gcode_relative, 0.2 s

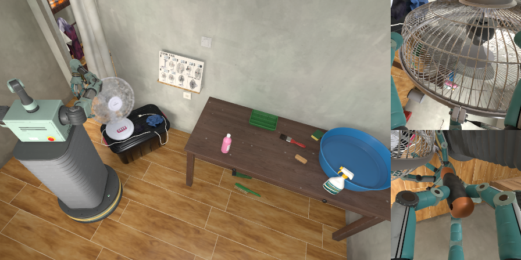R 504 -14 244, -45 11 -89, -58 72 38, 26, tips 0 -18 145, 19 13 146, -18 11 146. L 512 -63 24, 42 -88 -22, 76 21 62, 142, tips 0 89 142, 72 -42 144, -79 -47 141. Base. Camera -948 -871 1614, 61 -6 -79, -4 -100 4

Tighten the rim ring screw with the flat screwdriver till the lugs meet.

T1 G91 G1 X0.7 Y-0.9 Z1.6 A0.0 B0.0 C0.0 S11.0
